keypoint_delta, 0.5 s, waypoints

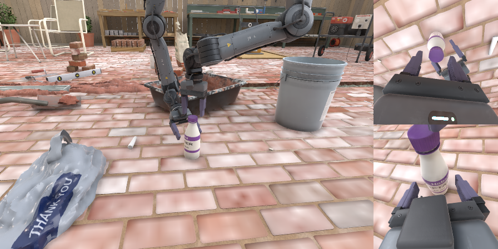R 15 426 795, 40 49 -77, -89 0 -46, 94. L 31 308 764, 0 100 0, -92 0 39, 64. Base. Camera 522, 1 43 90, 100 -1 0

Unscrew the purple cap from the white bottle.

R519517461500502500500501500 L500524501499500501499501501 B500500500
